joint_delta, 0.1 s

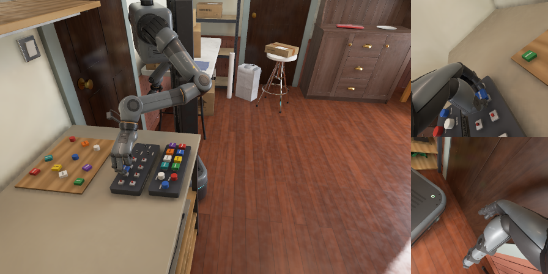R joints -59 14 0 98 45 -22 -40, 28 -368 568, -25 1 -97, 97 0 -25, 96, tips 17 -13 122, 29 106 123, 6 107 125, -18 107 121. L joints -35 33 24 117 13 -67 54, 305 619 867, 2 3 -100, -48 -87 -4, 22, tips 17 -27 123, 25 -65 124, 6 -65 125, -14 -42 57. Torso joints 689. Base. Camera 271 1337 1468, -30 -76 -58, -93 36 1

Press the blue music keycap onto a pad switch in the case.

L505495492491489505506485t501487497i499507498m500506498r500500500 B500500500
